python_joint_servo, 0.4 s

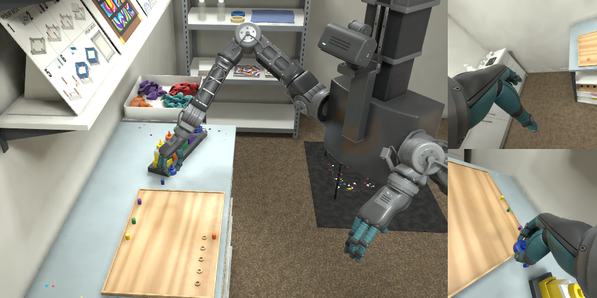R joints -20 128 -16 111 74 -13 56, 502 -487 117, 0 -1 -100, 100 -8 0, 27, tips 15 26 124, 24 67 125, 6 68 125, -10 43 56. L joints 83 79 -48 123 83 -93 41, 451 339 378, 1 0 -100, -100 0 -1, 96, tips 15 12 123, 21 -106 124, 4 -106 125, -13 -107 122. Torso joints 504. Base. Camera 1149 761 1103, -49 -69 -54, -81 58 0
right.servo_j([-0.351, 2.230, -0.276, 1.931, 1.296, -0.224, 0.975])
right.gripper.move(0.027)
right.move_thumb(0.015, 0.026, 0.124)
right.move_index(0.024, 0.067, 0.125)
right.move_middle(0.006, 0.068, 0.125)
right.move_ring(-0.010, 0.043, 0.056)
left.servo_j([1.447, 1.373, -0.831, 2.147, 1.440, -1.623, 0.719])
left.gripper.move(0.096)
left.move_thumb(0.015, 0.012, 0.123)
left.move_index(0.021, -0.106, 0.124)
left.move_middle(0.004, -0.106, 0.125)
left.move_ring(-0.013, -0.107, 0.122)
torso.move(0.504)
base.move(0.000, 0.000, 0.000)

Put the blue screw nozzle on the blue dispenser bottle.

right.servo_j([-0.076, 2.144, -0.488, 1.931, 1.794, -0.258, 0.286])
right.gripper.move(0.012)
right.move_thumb(0.017, 0.045, 0.119)
right.move_index(0.022, 0.057, 0.122)
right.move_middle(0.006, 0.059, 0.122)
left.servo_j([1.447, 1.372, -0.832, 2.146, 1.439, -1.624, 0.718])
